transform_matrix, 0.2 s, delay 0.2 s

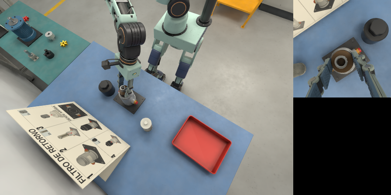R 525 -14 142, 33 -14 -93, -39 -92 -1, 49. Camera 673 250 721, -26 -24 -93, -52 85 -8
matrix: 0.857 -0.394 0.333 0.525 -0.370 -0.919 -0.136 -0.014 0.359 -0.007 -0.933 0.142; gripper: 0.049

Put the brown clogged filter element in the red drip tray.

matrix: 0.857 -0.395 0.332 0.525 -0.370 -0.919 -0.137 -0.014 0.359 -0.005 -0.933 0.153; gripper: 0.043
